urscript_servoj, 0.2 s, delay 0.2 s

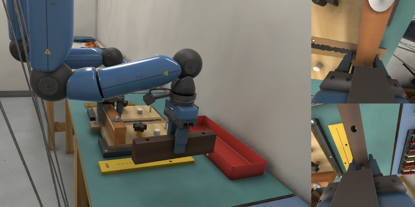R joints 25 -9 116 0 -107 -14, 350 -339 981, 0 0 -100, -18 -98 0, 34. L joints -41 -7 105 0 -97 -62, 315 14 924, 0 0 -100, -98 22 0, 60. Torso joints 845. Base. Camera -86 -839 1326, 55 77 -33, 83 -55 10
servoj([0.4318, -0.1520, 2.0261, 0.0045, -1.8726, -0.2517]) # right
rq_move(162) # right
servoj([-0.7107, -0.1286, 1.8252, -0.0010, -1.6998, -1.0810]) # left
rq_move(91) # left
set_torso([0.845])
set_base([0.000, 0.000, 0.0000])

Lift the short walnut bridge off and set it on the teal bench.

servoj([0.4931, -0.1673, 1.8316, -0.0013, -1.6600, -0.2769]) # right
rq_move(198) # right
servoj([-0.7093, -0.1299, 1.8253, -0.0005, -1.6962, -1.0823]) # left
set_base([0.000, 0.000, -0.0002])
